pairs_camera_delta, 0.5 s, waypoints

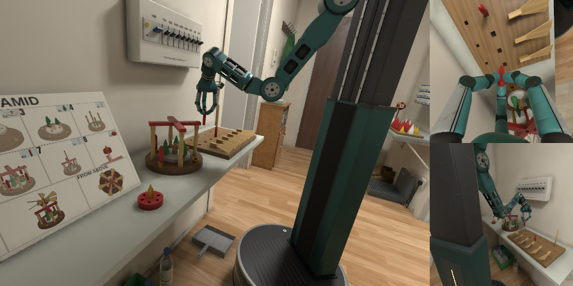R -46 -144 970, -10 94 32, 21 34 -92, 7, tips 0 -12 151, 10 6 151, -11 6 150. Base. Camera 1112, 9 -94 -32

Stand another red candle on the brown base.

position x=-56 y=+35 z=-100 rotation rx=+1.8 ry=-21.5 rz=-7.1 grip=+13 thumb thumb_x=+0 thumb_y=+24 thumb_z=-16 index index_x=-30 index_y=-17 index_z=-26 middle middle_x=+28 middle_y=-16 middle_z=-23
